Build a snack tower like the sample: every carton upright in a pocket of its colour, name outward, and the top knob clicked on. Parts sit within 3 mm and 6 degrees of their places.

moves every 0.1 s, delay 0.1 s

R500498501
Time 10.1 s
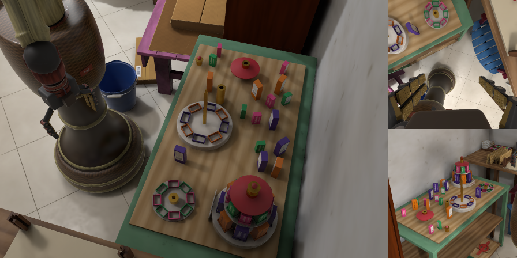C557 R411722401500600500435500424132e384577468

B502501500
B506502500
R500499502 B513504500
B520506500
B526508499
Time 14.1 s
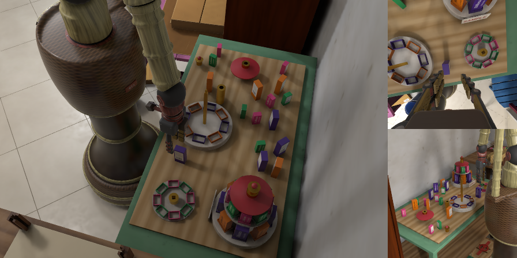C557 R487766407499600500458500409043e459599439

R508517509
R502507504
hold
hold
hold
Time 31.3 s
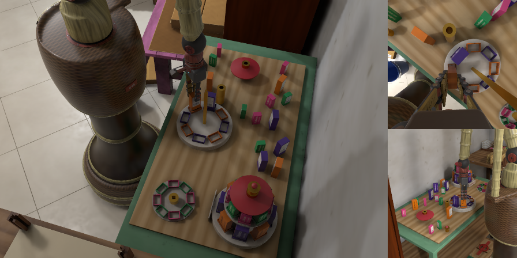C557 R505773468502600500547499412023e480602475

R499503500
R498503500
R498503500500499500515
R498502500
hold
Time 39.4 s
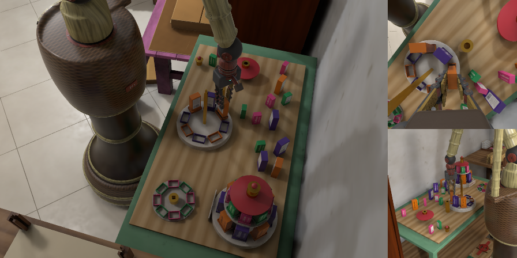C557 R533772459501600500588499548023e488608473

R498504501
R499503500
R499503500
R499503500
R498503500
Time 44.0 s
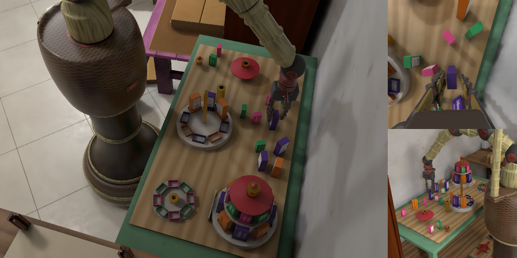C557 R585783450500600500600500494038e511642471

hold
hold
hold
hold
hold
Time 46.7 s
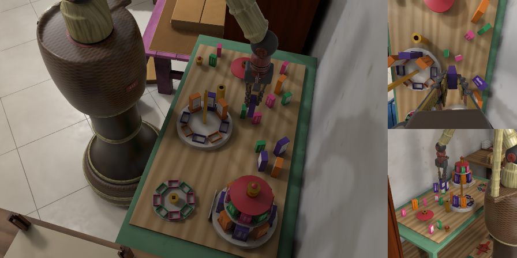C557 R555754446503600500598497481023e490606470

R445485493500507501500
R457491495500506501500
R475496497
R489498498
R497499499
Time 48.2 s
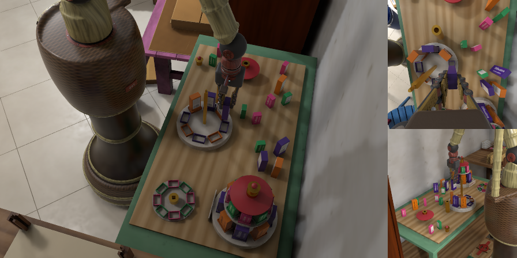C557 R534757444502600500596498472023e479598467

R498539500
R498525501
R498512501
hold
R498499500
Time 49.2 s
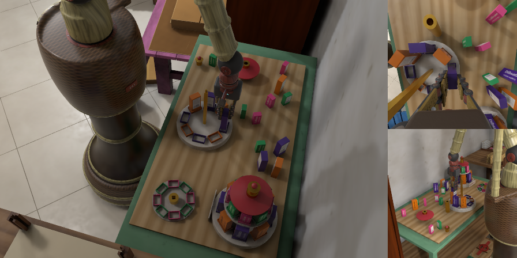C557 R534772443503600500596497471023e487610464

R499503500
R499503500
R499503500
R499503500
R499503500
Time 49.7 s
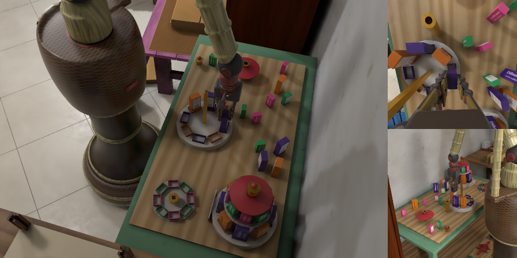C557 R534774444502600500596498471023e488611463

R499503500
R499503500501499500515
hold
R498499500500500500500
R498498500
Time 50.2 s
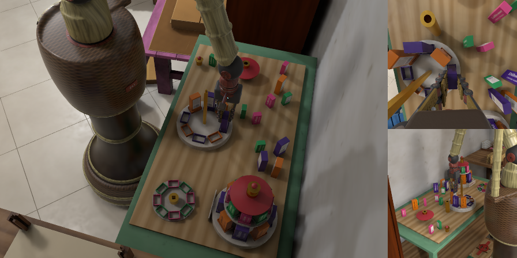C557 R534776443502600501596498472023e489613463

hold
hold
hold
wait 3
R498497500
R499493500
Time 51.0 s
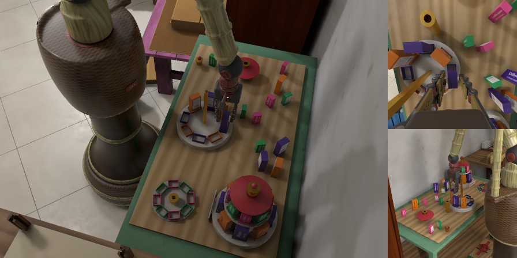C557 R534776443502600500596498471038e489613463

R500482501
R503471503500501500500
R513466511500502500500
R524470521500504500500
R538482533500506500500
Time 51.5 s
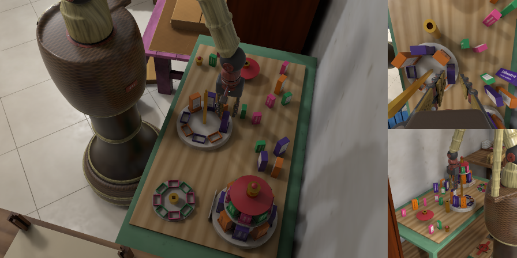C557 R536767445502600500595498470038e486607466

R548493540500507501500
R552502544501508501500
R554504544501509500500
R552506545501509500500
R552506545500508500500
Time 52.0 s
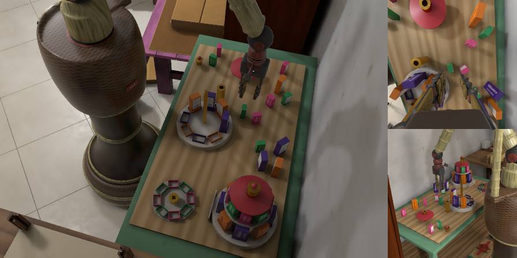C557 R560764465501600500591499458038e496611479

R551506545500508500500
R552507544501508499500
R551507543501508499500
R547508540501508499500
R536509531500506499500
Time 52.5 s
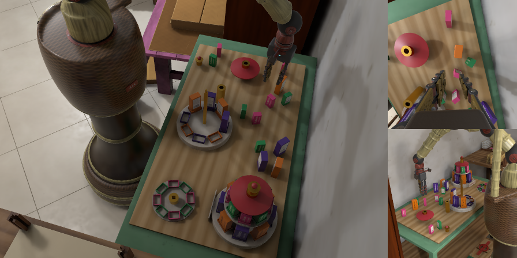C557 R587768487499600500584500446038e509628492

R523510520500504499500
R511507509501502499500
hold
hold
R498498499
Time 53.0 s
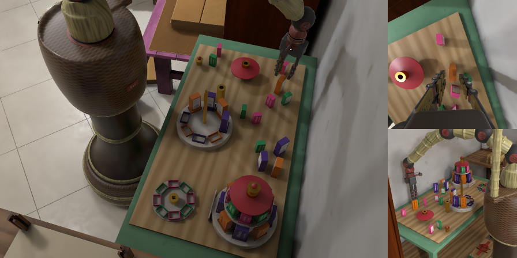C557 R598773497499600500580501440038e514639498

R498499500500500499500
hold
hold
hold
R499500500
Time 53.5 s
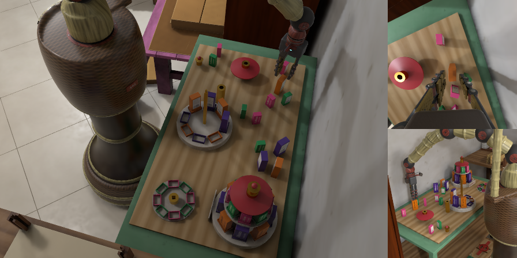C557 R598773497500600500580500440038e514639498

R499503500500501500500
R499510500500502500500
R500516500500503500500
R499520500
R499519500500501500484
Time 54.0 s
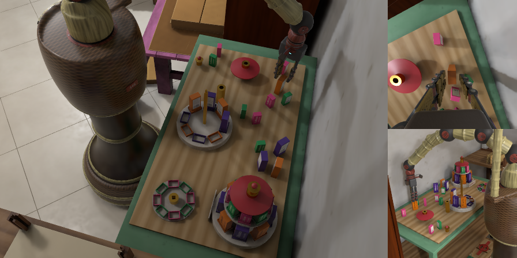C557 R599778497500600500578501438038e515642497

R499513500
R498506500500500499500
hold
R498498500
hold
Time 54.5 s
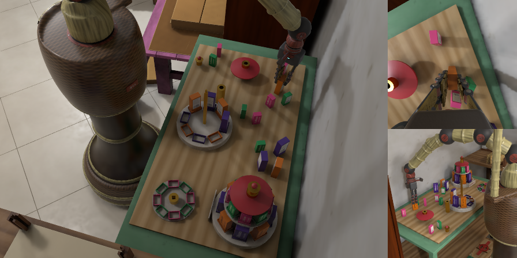C557 R599783497500600500578500438023e516647498

hold
hold
R498498500
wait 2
R498497500
R496494501
R489484504500498500500
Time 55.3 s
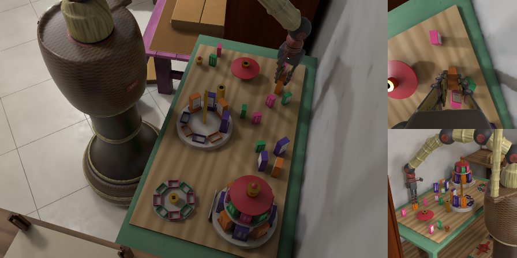C557 R599783497500600500578500438023e516647498

R479473508500496500500
R464463514500493500500
R451459518500491500500
R442459520500489500500
R438463519500488500500
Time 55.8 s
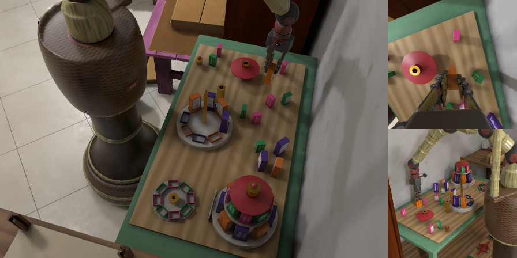C557 R583769503501600500584499446023e509628500

R434471515500486501500
R431478511500484501500
R429484504500483501500
R428486498500482501500
R428487489500481501500
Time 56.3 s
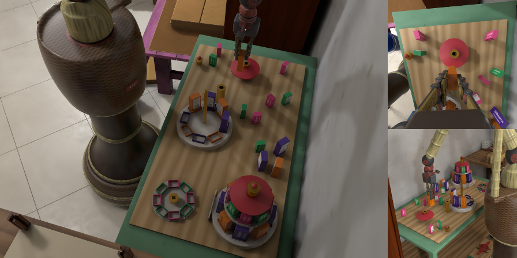C557 R550757508502600500595498470023e490603504

R430487480500480501500
R435488469500480501500
R441488460500480501500
R448488451500480501500
R454489445500481501500
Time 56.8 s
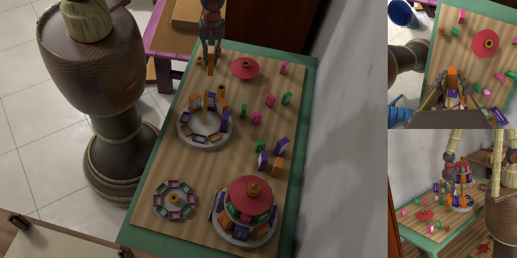C557 R518752495502600501600498504023e473589497

R461492439499482501500
R467495435499483501500
R474499433499484501500
R479505433499485500500
R483520438499487500500
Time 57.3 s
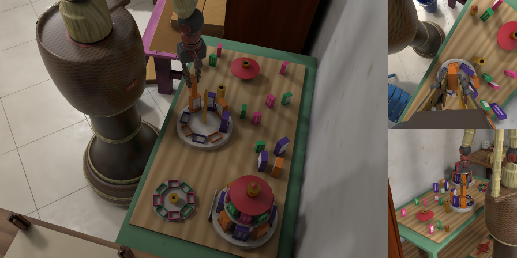C557 R501750464502600502594498533023e461584480

R487533445499490500500
R491539457499492501500
R495535468498494500500
R496523481
R497511491
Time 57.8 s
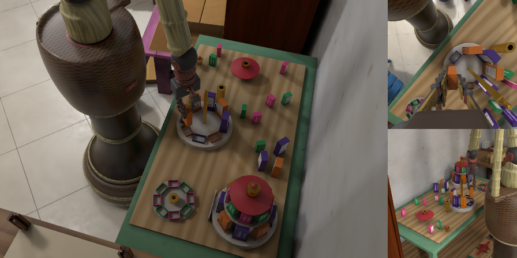C557 R497766442501600502588498547023e466596461

R498502497499500500500
hold
hold
hold
hold
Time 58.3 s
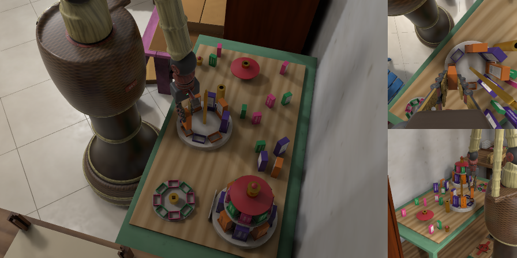C557 R496767440501600501588498547023e467599459

hold
R499499500
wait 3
R499503499
R499508499
R498511500
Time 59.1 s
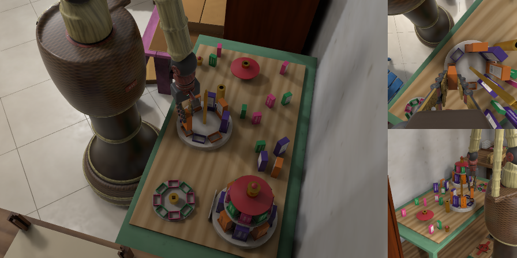C557 R496768440501600501588498547023e468600458

R499510500
R499506500
hold
hold
R498498500
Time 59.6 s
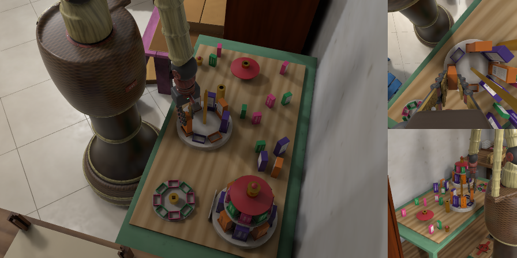C557 R497772440501600501588498547023e470603457

hold
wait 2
R498500500500499500500
R498502500
R498504500
R499504500
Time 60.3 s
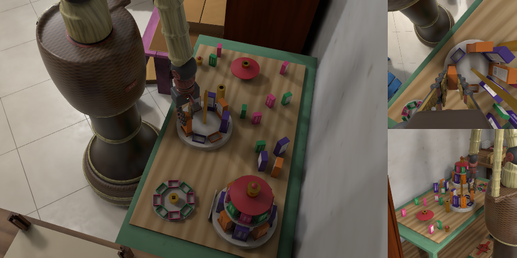C557 R496773440501600501588498548023e470604457

R499504500
R499503500
R498503500
R498503500500500500515
R498502500
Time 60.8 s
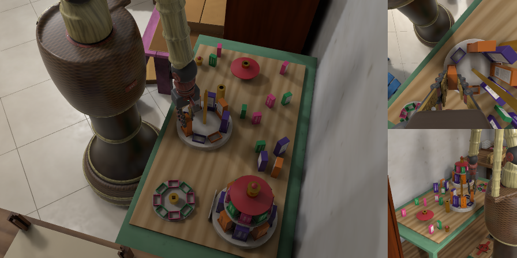C557 R496776440501600501588498548023e471606456

hold
hold
hold
hold
hold
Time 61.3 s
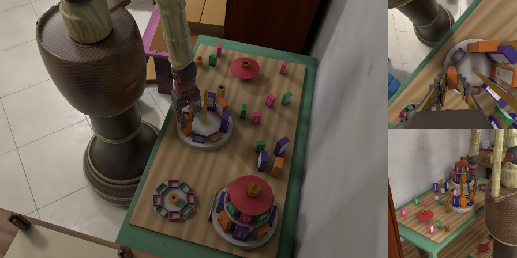C557 R496777440501600501588499548031e472607455

hold
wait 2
R499497500
R499493499
R500482497
R502472493500502500500
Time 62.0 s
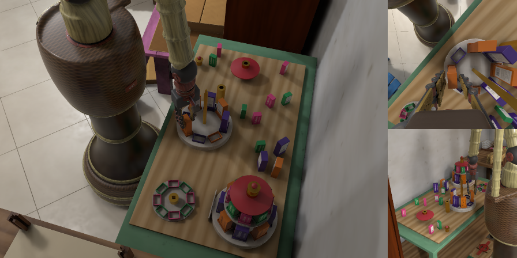C557 R496775440501600501588499548038e471606456

R510470479500504500500
R518476463500506500500
R529488450500509500500
R538498444500512500500
R546504446500513501500
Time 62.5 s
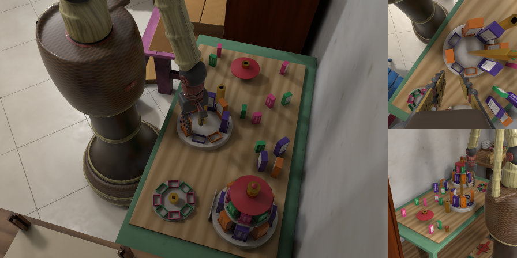C557 R505765424501600501592498539038e468601453

R551504452499513500500
R557503462499513500500
R561503471498514500500
R566503480498513500500
R568505488499513499500
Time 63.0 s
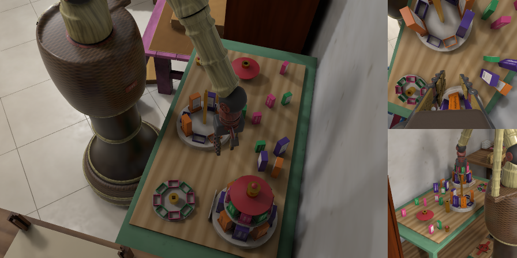C557 R534768403499600501599500516038e480615444

R569505498499512499500
R565505504499511499500
R552506507499509499500
R536506506500506498500
R517505504500503498500
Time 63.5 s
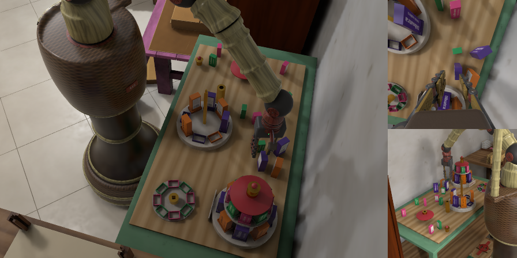C557 R565771403499600500600501497038e495633445

R505501501
R499499500
hold
hold
hold
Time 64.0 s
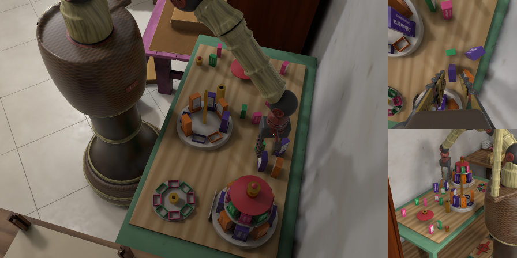C557 R568772404500600500600500496038e497636446

hold
hold
R497498501
hold
hold
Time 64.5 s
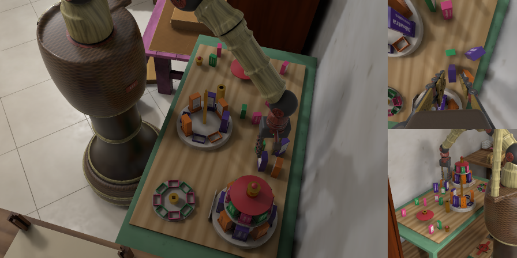C557 R568773404500600500600500496038e497636446

hold
R499502500
R498507501
R498517501500499500500
R498522501
R498520501
